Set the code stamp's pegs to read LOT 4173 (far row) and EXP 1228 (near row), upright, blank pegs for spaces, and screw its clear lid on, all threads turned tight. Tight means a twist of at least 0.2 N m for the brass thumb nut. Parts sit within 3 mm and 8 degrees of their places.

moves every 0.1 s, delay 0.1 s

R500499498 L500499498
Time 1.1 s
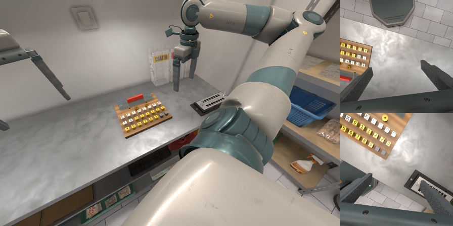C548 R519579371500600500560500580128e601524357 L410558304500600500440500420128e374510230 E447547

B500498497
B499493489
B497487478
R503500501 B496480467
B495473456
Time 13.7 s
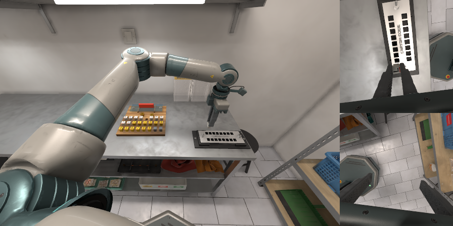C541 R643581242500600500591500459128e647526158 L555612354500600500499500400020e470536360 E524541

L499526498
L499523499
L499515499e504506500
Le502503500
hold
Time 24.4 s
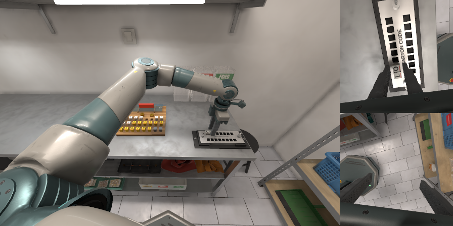C541 R643582242500600500591500459128e647527158 L558624354500600500498500400033e475542359 E524541

L443466508
L429478510
L420490511
L417496512e420497502
L416499512500499500500e420499497
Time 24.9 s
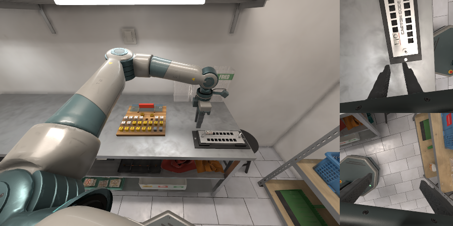C541 R643582242500600500591500459128e647527158 L532615358500600501498501400033e447536362 E524541

L416499512e419501492
L416499511e421505488
L416500511e421507483
L416500511e423507478
L416500512e425508473
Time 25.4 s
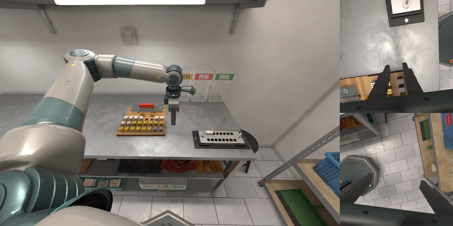C541 R643582242500600500591500459128e648527158 L499615363501600501498501400033e414538357 E524541

L417499512e425509468
L417500512e430512465
L416500511499499501500e432514461
L417501511e436514458
L417502511e441515456
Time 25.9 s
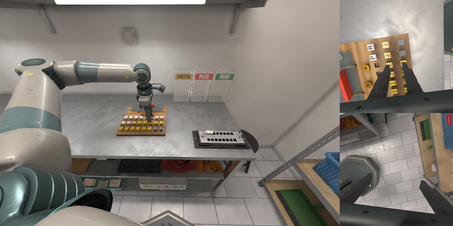C541 R643581242500600500591500459128e648527158 L469615368501600500499500400033e389541346 E524541

L418505511e445517454
L419510511e452518455
L423516511e458519457
L440521508e470516467
L458524505e481512478
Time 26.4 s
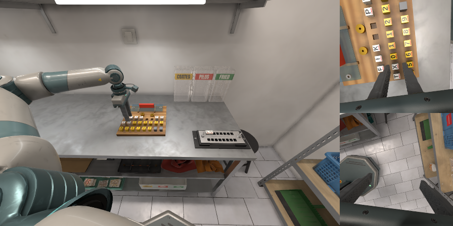C541 R643581242500600500591500459128e648527158 L434620373501600500499500400033e365550324 E524541

L478518502e491506489
hold
hold
hold
hold
L500505499
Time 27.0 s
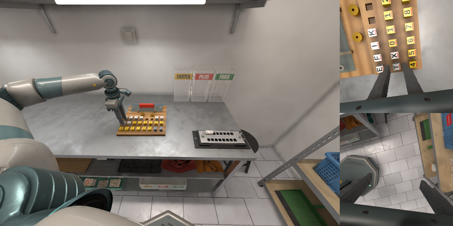C541 R643581242500600500591500459128e648527158 L429625374500600500499500400033e362551322 E524541

L500511499
L500515499
L500516499501500500500
L500511499
hold
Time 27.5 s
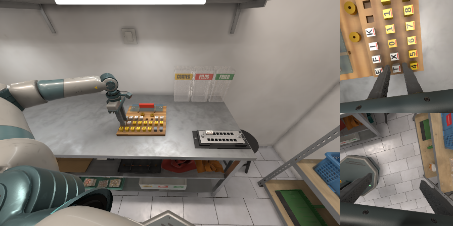C541 R643581242500600500591500459128e648527158 L429629374500600500499500400033e362552322 E524541

hold
L499500499500500500467
hold
hold
hold
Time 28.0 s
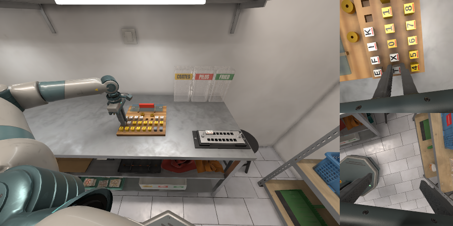C541 R643581242500600500591500459128e648527158 L429631374500600500499500400020e362552322 E524541

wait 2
L500487500
L502474499
L514458498
L529450495
L550455492e527479530
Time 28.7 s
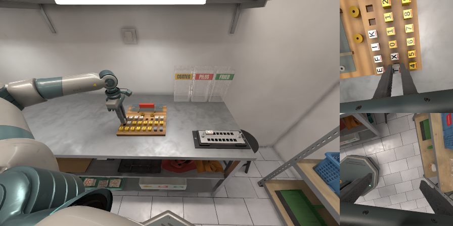C541 R643581242500600500591500459128e648527158 L433620374500600501499501400020e364550323 E524541

L566467489e537476539
L577481488e548476546
L581490487e556479548
L583496486e561482547
L583498486e564485544
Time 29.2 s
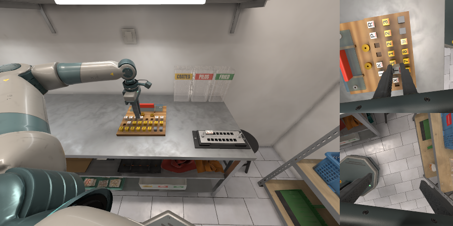C541 R643581242500600500591500459128e648527158 L462611369499600500499500400020e383541341 E524541

L583499486e568486541
L583499486e571487537
L583499486500501499500
L583499486
L583499487
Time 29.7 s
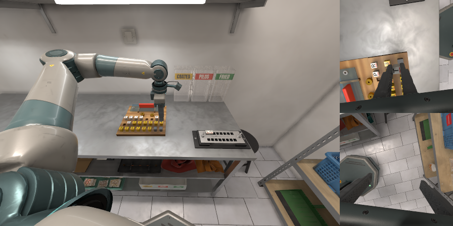C541 R643581242500600500591500459128e648527158 L496611364499600500499500400020e412535356 E524541

L583499487e581493519
L582500486
L582500486
L582500486
L583500487
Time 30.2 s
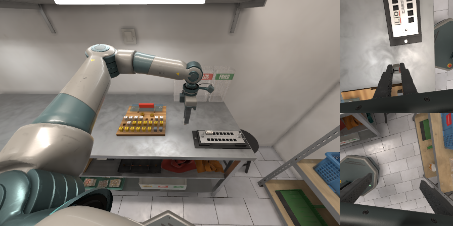C541 R643581242500600500591500459128e647527158 L526611359499600500498500400020e439534361 E524541

L582502487e582503494
L580506488e581505489
L570517489
L557527491
L535531495
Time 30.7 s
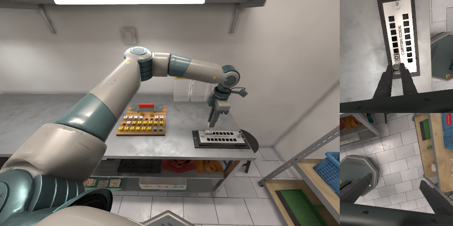C541 R643581242500600500591500459128e647527158 L560616354499600500498500400020e476537358 E524541

L517528498
L505518500
hold
hold
hold
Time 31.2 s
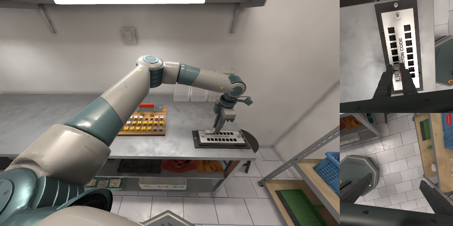C541 R643581242500600500591500459128e647527158 L565623353500600500498500400020e481541357 E524541

L498499500500501500500
L498499500
hold
hold
L499500499
L499502499
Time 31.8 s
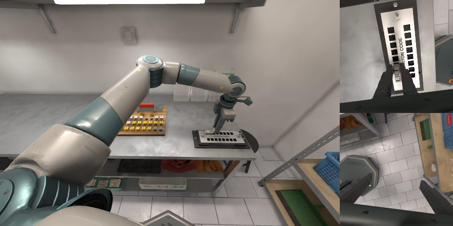C541 R643581242500600500591500459128e647527158 L565623354500600500498500400020e481542357 E524541

L499504499
L498506500
L498506500
L498507500
L499507499
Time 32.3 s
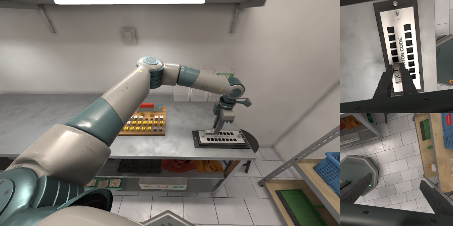C541 R643581242500600500591500459128e647527158 L565626354500600500497500400020e481543358 E524541

L499507499
L499507499
L499506500
L499506500500500499513
L499505500
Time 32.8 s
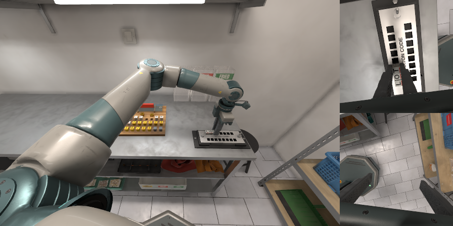C541 R643581242500600500591500459128e647527158 L565629354500600500498500400032e481545358 E524541

hold
hold
hold
L498486499
L495472499
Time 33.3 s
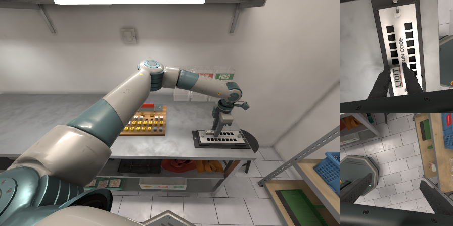C541 R643581242500600500591500459128e647527158 L565629353500600500498500400033e481545358 E524541

L478460501
L457457503
L435467506
L422479507500499500500e428482510
L413491507
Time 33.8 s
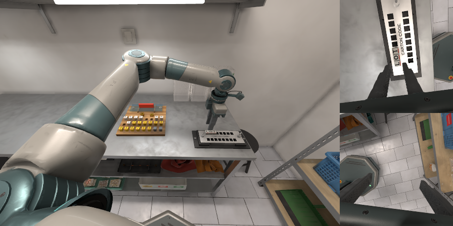C541 R643581242500600500591500459128e647527158 L551616355501600501497501400033e469538360 E524541

L411496507499499501500
L410499507
L410500507
L409503507e415506488
L409505506499499501500e414507482
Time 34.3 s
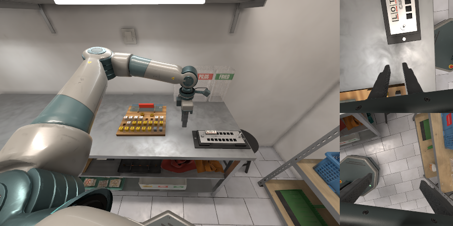C541 R643581242500600500591500459128e647527158 L513615359501600501498501400033e428536360 E524541

L411510506e417511477
L416515506e421514473
L433522505
L453525503500500501500
L474520501
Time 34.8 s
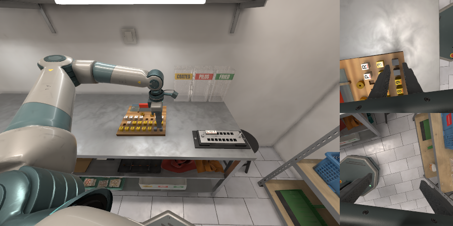C541 R643581242500600500591500459128e648527158 L483622361501600500499500400033e399541351 E524541

L488511500
hold
hold
hold
L498505500
L499510500
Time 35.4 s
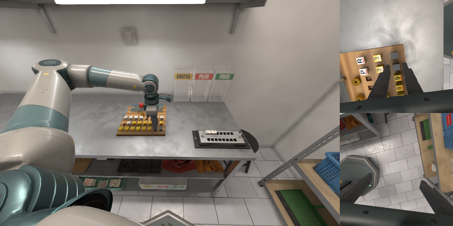C541 R643581242500600500591500459128e648527158 L480625362500600500499500400033e396543350 E524541

L499515500
L499516500
L499512499
hold
hold
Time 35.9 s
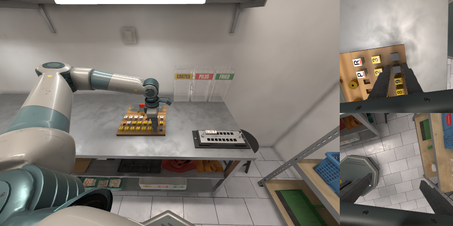C541 R643581242500600500591500459128e648527158 L480630362500600500499500400033e397546351 E524541

L499500499500500500467
hold
hold
hold
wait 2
L499486500
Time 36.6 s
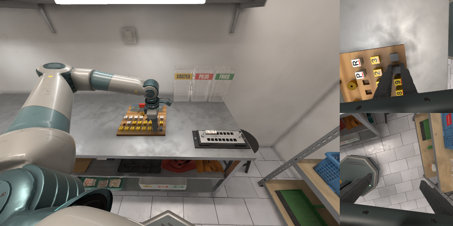C541 R643581242500600500591500459128e648527158 L480630362500600500499500400020e397546351 E524541

L502472500
L517456498e515478505
L536449496e532470512
L557456494e555470520
L573469492e572476524
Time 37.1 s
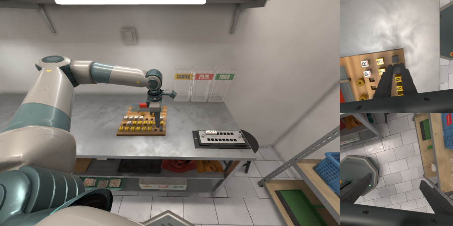C541 R643581242500600500591500459128e648527158 L489616361500600500499500400020e405538354 E524541

L583483491e583484524
L587491491e587489520
L588496491500501499500
L588498491
L589499491
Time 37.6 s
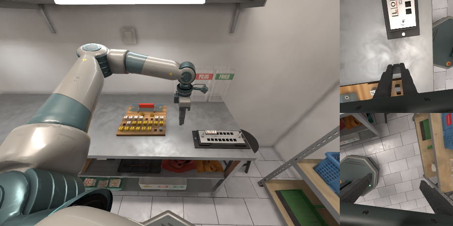C541 R643581242500600500591500459128e648527158 L523611358499600499499499400020e440533361 E524541

L589500491
L589502491e588503492
L586506491
L578517492
L565527494
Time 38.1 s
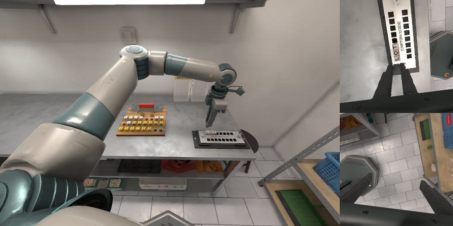C541 R643582242500600500591500459128e647527158 L556613355499600499499499400020e468534360 E524541

L542532497
L521529499
L506520500501501498500
hold
hold
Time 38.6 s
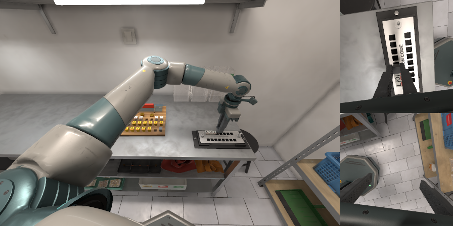C541 R643582242500600500591500459128e647527158 L570623353500600500498500400020e486542356 E524541

L499500500500500500500
hold
hold
hold
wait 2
L498499499
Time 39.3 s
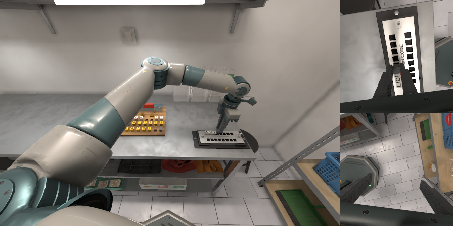C541 R643582242500600500591500459128e647527158 L570624353500600500498500400020e486542356 E524541

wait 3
L499500500
L499502500
L499504499
L499506499
L499506499
L499507500
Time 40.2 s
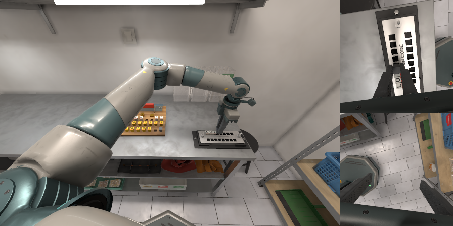C541 R643582242500600500591500459128e647527158 L570625353500600500498500400020e486543356 E524541

L499507500
L499507500
L499506500
L499506499
L499507499500500500513
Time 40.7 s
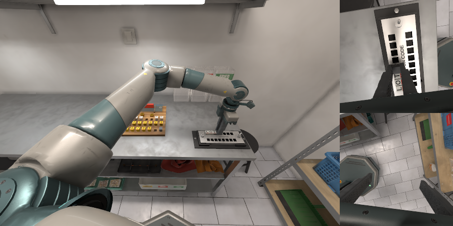C541 R643582242500600500591500459128e647527158 L570628354500600500498500400020e486545356 E524541

hold
hold
hold
hold
hold
L498487500
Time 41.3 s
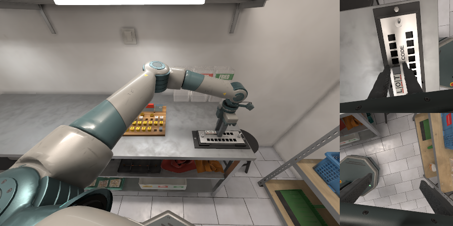C541 R643582242500600500591500459128e647527158 L570630353500600500498500400033e486546356 E524541

L495473500
L478460501
L458457502
L436466503
L422479504500500500500e427483514
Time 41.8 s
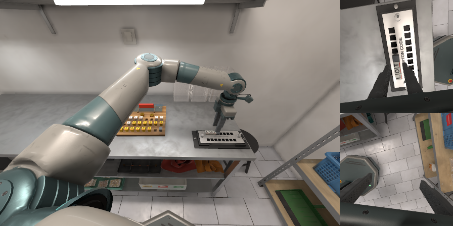C541 R643582242500600500591500459128e647527158 L560617354500600500498500400033e475538359 E524541

L414491504e421488511
L411497504
L411499504
L410499504
L410500504
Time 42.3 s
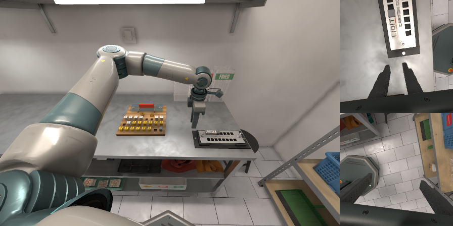C541 R643581242500600500591500459128e647527158 L525615356501600501498501400033e441534362 E524541

L409500504499499501500e412503486
L410500504e413503480
L410500504
L410501503
L410501504
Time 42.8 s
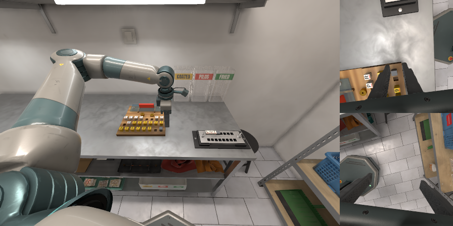C541 R643581242500600500591500459128e648527158 L490615358501600500499500400033e405537354 E524541

L410500504
L410500504e424517451
L411502504e428516446
L411505504500499501500
L413510504
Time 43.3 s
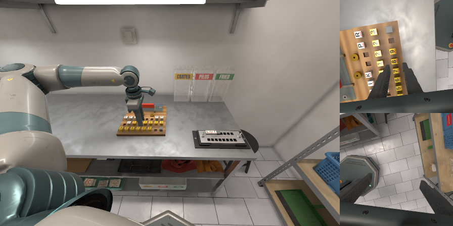C541 R643581242500600500591500459128e648527158 L454615361501600500499500400033e373544333 E524541

L417516504
L434522503
L453525501
L474519500
hold
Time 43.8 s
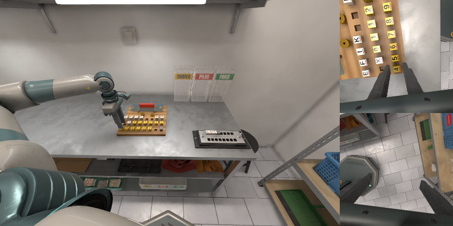C541 R644581242500600500591500459128e649527158 L430623362501600500499500400033e358552316 E524541

hold
hold
hold
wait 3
L501500500
hold
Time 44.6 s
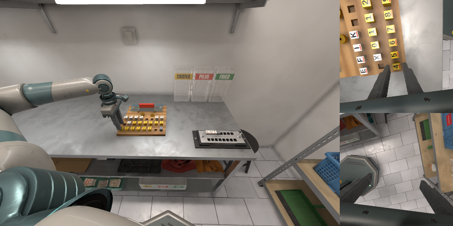C541 R643581242500600500591500459128e648527158 L429624362500600500500500400033e358553315 E524541

hold
L500499499
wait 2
L500505499
L500510498
L500515498
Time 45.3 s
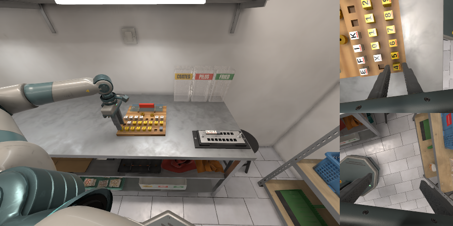C541 R643581242500600500591500459128e648527158 L429625362500600500500500400033e358553316 E524541

L500515499
L500511499
L500506499
hold
L499500499500500500467
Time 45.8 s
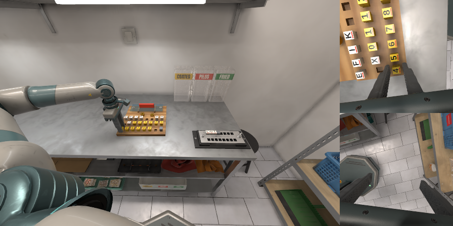C541 R643581242500600500591500459128e648527158 L429630362500600500500500400033e358554316 E524541

hold
hold
hold
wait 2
L500486499
L503472499
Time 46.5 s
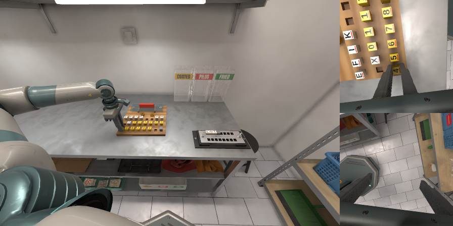C541 R643581242500600500591500459128e648527158 L429630362500600500500500400020e358554316 E524541

L517456499
L534449497e519479525
L556456496
L572468495
L582483494500501500500
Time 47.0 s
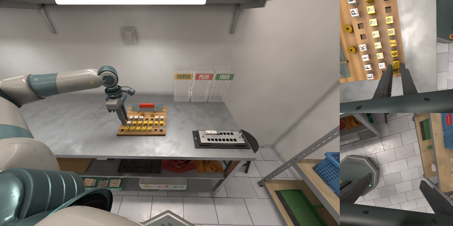C541 R644581242500600500591500459128e649527159 L441614362500600500500500400020e363549322 E524541

L586491494e564474557
L588496493e572477555
L588498494e577480551
L589499493e580483546
L589500494e582485540
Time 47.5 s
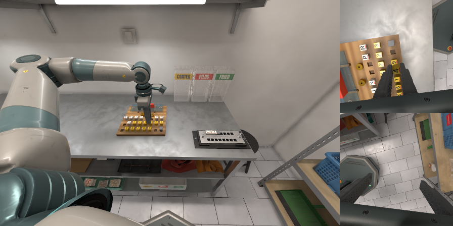C541 R643581242500600500591500459128e648527158 L476611359499600500499500400020e389538345 E524541

Re499498501 L589500494e586488535
L588499494e587491528
L588499494e588494522
L588500494500501499500e588496516
L588500494e588497510
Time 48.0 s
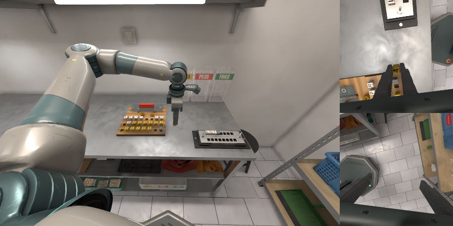C541 R643581242500600500591500459128e647526158 L515611357499600500499500400020e432532360 E524541

L588499495
L588499494
L588500495
L588502495
L586505495
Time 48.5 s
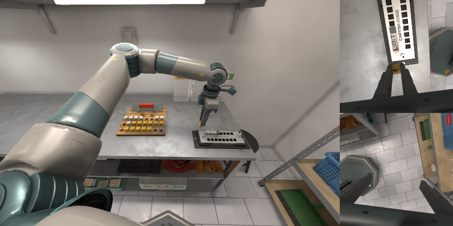C541 R643581242500600500591500459128e647526158 L547611355498600499498499400020e460532361 E524541

L577516496
L564527497
L542532498
L521529500
L506519501
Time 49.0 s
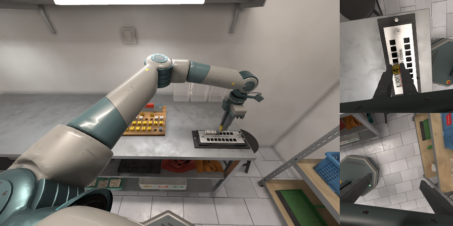C541 R643582242500600500591500459128e647526158 L575621353499600500498500400020e491541354 E524541

hold
hold
hold
hold
hold
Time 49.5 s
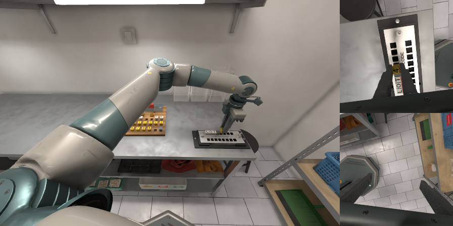C541 R643581242500600500591500459128e647526158 L575623353500600500498500400020e491543354 E524541

hold
L498499500
L497499500
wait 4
L499500500
L499502500
